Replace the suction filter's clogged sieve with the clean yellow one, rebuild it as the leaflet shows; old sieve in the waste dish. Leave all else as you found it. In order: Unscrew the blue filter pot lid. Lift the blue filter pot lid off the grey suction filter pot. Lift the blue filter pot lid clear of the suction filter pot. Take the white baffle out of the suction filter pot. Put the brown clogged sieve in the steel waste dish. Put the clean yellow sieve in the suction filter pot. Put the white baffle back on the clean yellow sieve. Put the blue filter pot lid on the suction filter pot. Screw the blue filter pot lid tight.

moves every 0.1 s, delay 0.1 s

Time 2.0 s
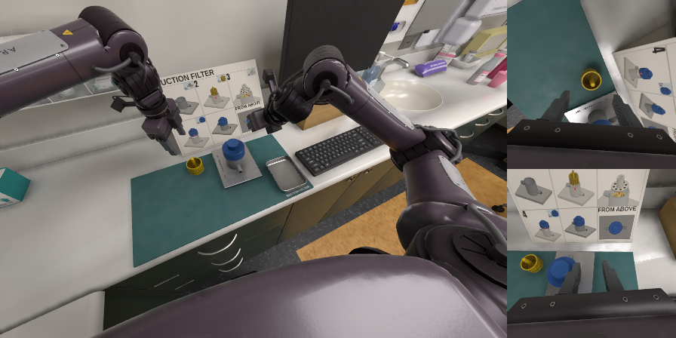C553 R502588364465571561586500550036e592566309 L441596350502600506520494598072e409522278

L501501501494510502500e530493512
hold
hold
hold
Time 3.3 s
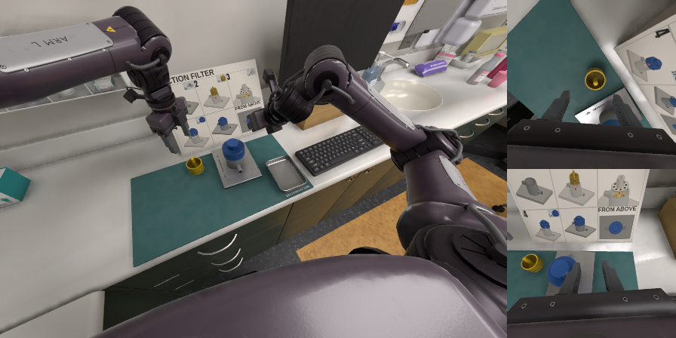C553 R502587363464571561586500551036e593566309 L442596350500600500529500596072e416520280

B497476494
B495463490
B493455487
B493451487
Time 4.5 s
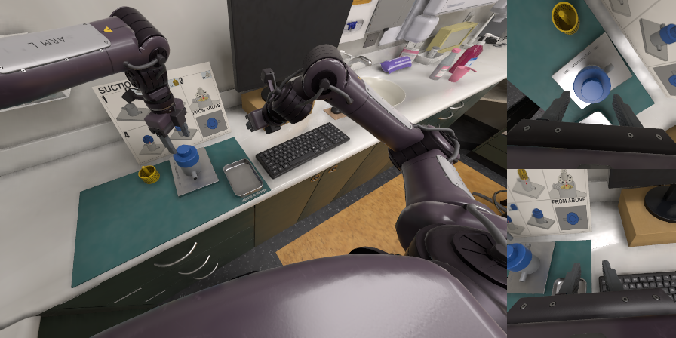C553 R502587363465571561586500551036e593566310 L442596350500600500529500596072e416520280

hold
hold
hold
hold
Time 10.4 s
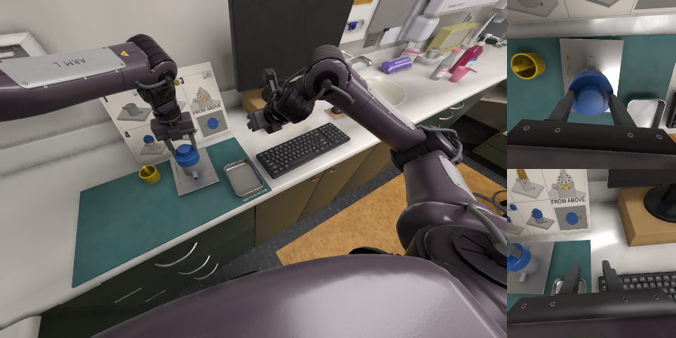C553 R502587363464571561586500551036e593566309 L442606351500600500593500537059e415522281

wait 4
L499499498
hold
L498499498
hold
hold
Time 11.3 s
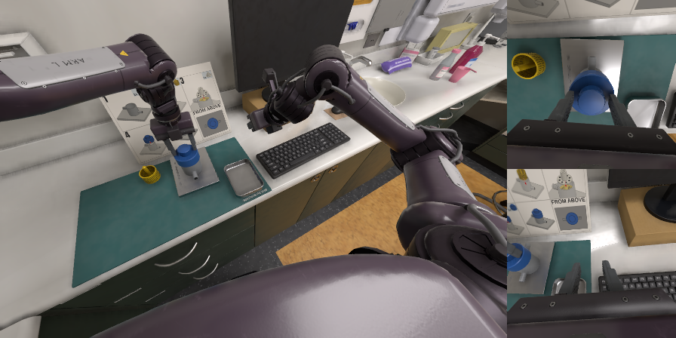C553 R502587363464571561586500551036e593566309 L441606351500600500593500536059e415522281

hold
L500499498500513500500
L500499498500528500500e507493500
L500500498500540500500
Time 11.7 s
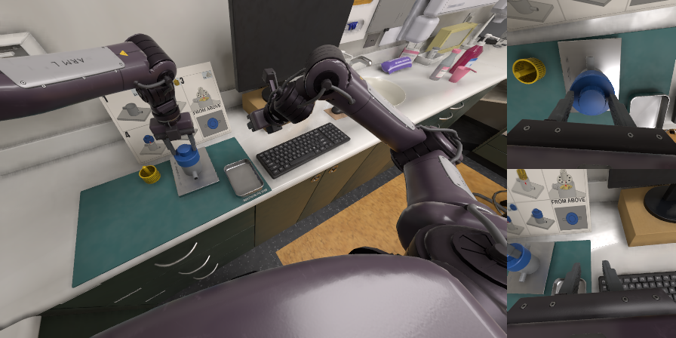C553 R502587363464571561586500551036e593566309 L441606351500600500600500509059e416521281

L500500498501550500500
L499500498501554500500e509489498
L499499499500555500500e510492500
L500499498500555501500e507498502
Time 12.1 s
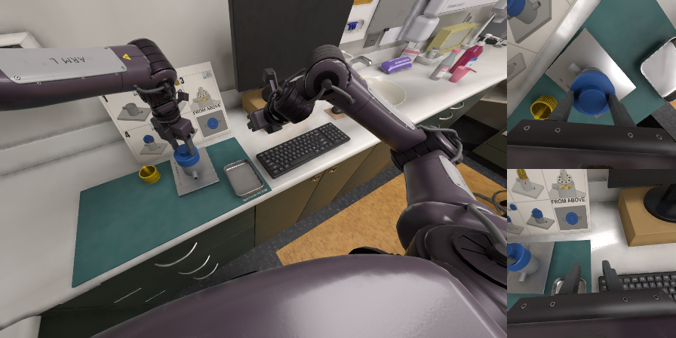C553 R502587363464571561586500551036e593566309 L441605351500600500581500442059e418516280

L500499498500554500500e503501502
L499499498500554500500e502502502
L499499499500555500500e502503502
L499500499500555500500e503502502
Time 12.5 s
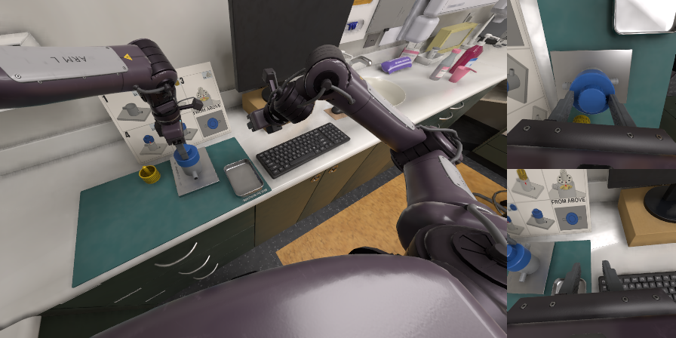C553 R502587363464571561586500551036e593566309 L441605351500600500501500400059e419516280

L500500498500555500500e503501502
L500499498501555500500e502502502
L499499498501555500500e502503503
L499499498500555501500e503502502
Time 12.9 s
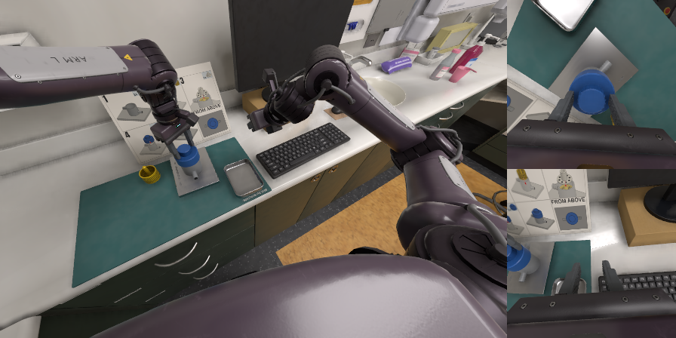C553 R502587363464571561586500551036e593566309 L441605351500600500427500432059e418515279

L499500499500554500500e504502503
L500500499500555500500e503502502
L499499498500553500500e502502502
L499499498500545500500
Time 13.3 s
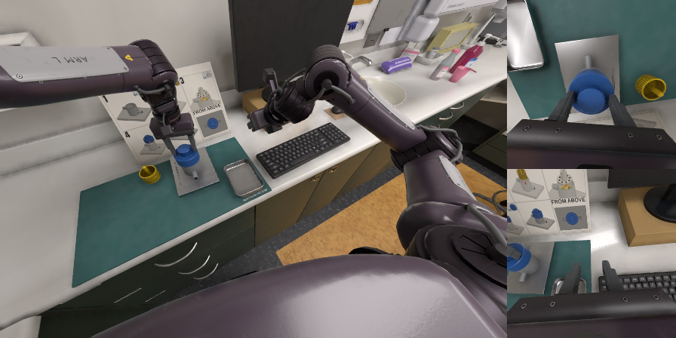C553 R502587363464571561586500551036e593566309 L441606351500600500400500497059e419515279

L499499498500533500500e502503502
L500499499501518500500
L500500499501506500500
L499500498500501500500
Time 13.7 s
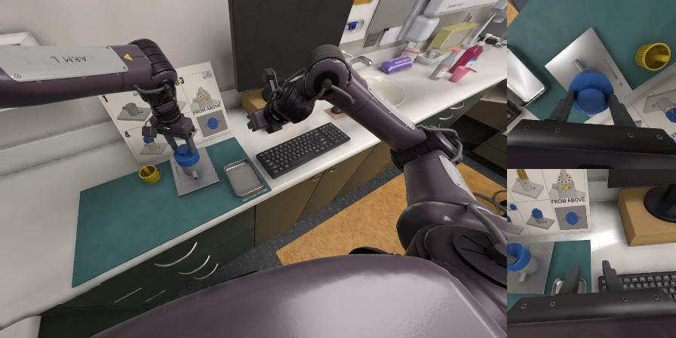C553 R502587363464571561586500551036e593566309 L441605351500600501404500529059e419515279

L499499498500500500460
L500499498500500500460
L500499498500500500460
hold
L499500499500499500460
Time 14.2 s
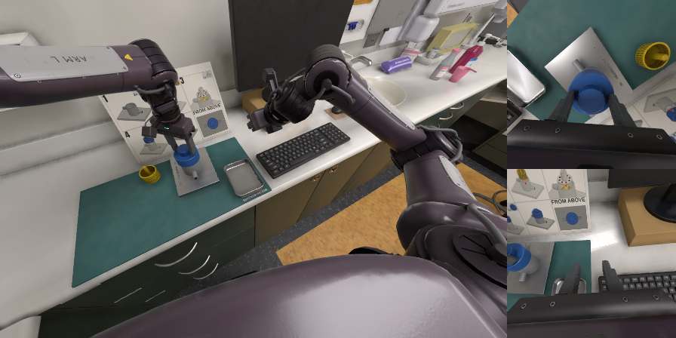C553 R502587363464571561586500551036e593566309 L441605351500600500404500529046e419515279

L498500499500499500460
L498500499500498500490
L498500499500487500490
L498500499500473500490
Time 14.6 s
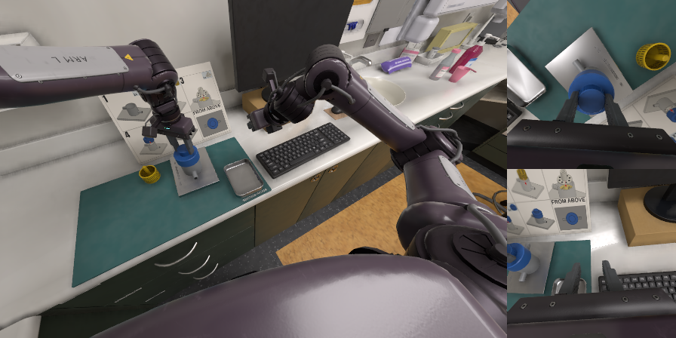C553 R502587364464571561586500551036e593566309 L441605351500600500403500525043e418516280

L499499499500460500500
L499499499500450500500
L499499499500445500500e498510504
L499499499500444500500e499507502
